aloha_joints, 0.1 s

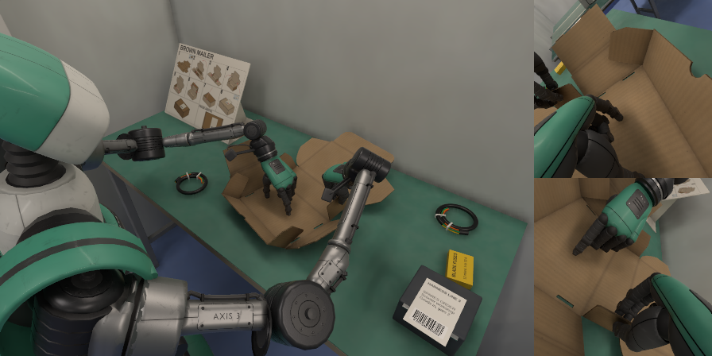R joints 74 28 -47 69 82 -76 -64, 647 -108 71, 25 -1 -97, 5 100 0, 0, tips 14 38 124, 21 52 124, 4 53 126, -13 48 122, -28 50 109. L joints 67 28 -55 85 81 -74 -41, 541 26 17, 0 2 -100, -9 100 2, 54, tips 15 1 125, 17 -94 125, 7 -44 74, -10 -41 66, -21 -39 60. Torso joints 187. Base. Camera 150 -533 668, 42 65 -63, 82 -57 -5
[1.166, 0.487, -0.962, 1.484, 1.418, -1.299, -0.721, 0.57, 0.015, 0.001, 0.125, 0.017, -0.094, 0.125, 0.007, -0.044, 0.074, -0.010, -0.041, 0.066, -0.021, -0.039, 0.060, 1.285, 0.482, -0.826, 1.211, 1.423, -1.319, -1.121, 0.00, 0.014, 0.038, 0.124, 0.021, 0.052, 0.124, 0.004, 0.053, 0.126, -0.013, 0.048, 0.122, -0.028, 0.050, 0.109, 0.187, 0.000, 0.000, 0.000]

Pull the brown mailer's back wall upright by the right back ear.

[1.170, 0.481, -0.983, 1.468, 1.392, -1.308, -0.712, 0.41, 0.015, 0.001, 0.125, 0.017, -0.083, 0.127, 0.007, -0.044, 0.074, -0.010, -0.041, 0.066, -0.021, -0.039, 0.060, 1.215, 0.567, -0.824, 1.425, 1.367, -1.260, -1.042, 0.00, 0.016, 0.052, 0.119, 0.021, 0.046, 0.122, 0.005, 0.046, 0.123, -0.013, 0.048, 0.122, -0.027, 0.050, 0.109, 0.186, 0.000, 0.000, 0.000]
